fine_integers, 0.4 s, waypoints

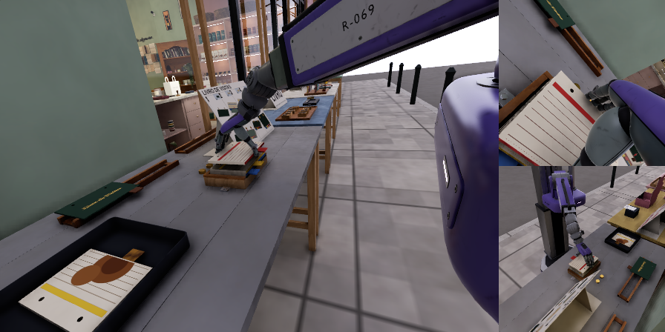R 616 -200 877, 5 -16 -99, 97 24 1, 93, tips 15 -19 118, 22 111 116, 4 111 121, -12 110 117, -28 100 99. Base. Camera 176 306 1107, 57 -73 -39, -81 -57 -12
61584,-19982,87713,18506,23579,-1391,9310,1506,-1880,11819,2151,11115,11575,384,11061,12127,-1186,11019,11744,-2843,9954,9945,0,0,0

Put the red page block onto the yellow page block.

61521,-20032,86836,18503,23583,-1397,9310,1297,306,12218,2120,9727,12073,476,9868,12329,-1186,10619,11944,-2842,10011,9889,0,0,0
